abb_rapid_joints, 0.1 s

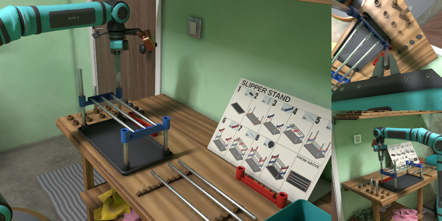R joints -28 -1 91 0 90 37, 573 273 258, 0 0 -100, 15 99 0, 15. Base. Camera 428 -1048 671, 23 88 -41, 97 -25 2
MoveAbsJ [-28.1,-1.5,91.1,0.0,90.3,36.6], vmax, fine, tool0;
g_MoveTo 14.9;
Set_base [0.0,0.0,0.0];

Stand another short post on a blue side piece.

MoveAbsJ [-28.0,-1.5,91.8,-0.1,89.6,36.6], vmax, fine, tool0;
g_MoveTo 0.0;
